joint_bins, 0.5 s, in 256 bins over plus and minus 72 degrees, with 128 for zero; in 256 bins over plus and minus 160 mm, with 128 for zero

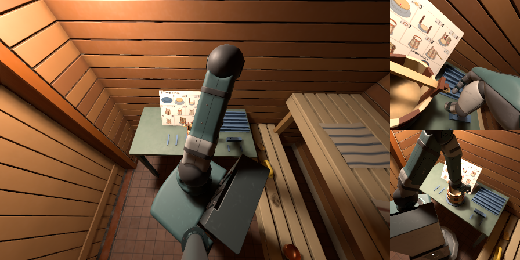R joints 77 34 139 -30 0, 167 -399 994, 0 0 -100, 23 -97 0, 13, tips 15 27 124, 15 67 125, 6 43 74. Torso joints 807. Base. Head -55 56. Camera -19 114 1746, 32 -46 -83, -82 -57 0

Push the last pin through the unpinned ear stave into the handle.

127 111 132 146 125 91 128 112 128 128 143 128 128 128 128 128 128 128 128 128 128
